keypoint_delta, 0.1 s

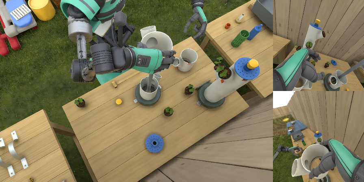R 64 517 326, 25 69 68, 94 0 -34, 96, tips 14 -11 123, 21 109 123, 3 103 126, -13 99 122, -28 98 106. L 285 785 589, -56 49 -67, -76 0 65, 46, tips 15 -16 124, 23 -77 125, 6 -77 125, -10 -40 66, -22 -39 60. Base. Camera 1138, 0 95 32, 100 0 0

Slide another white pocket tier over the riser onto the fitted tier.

R518507518476499488469498530t502533504i500486504m500483501r501497500l500501499 L500500500t500500500i500499500m500499500r500499499l500500500 B500500500
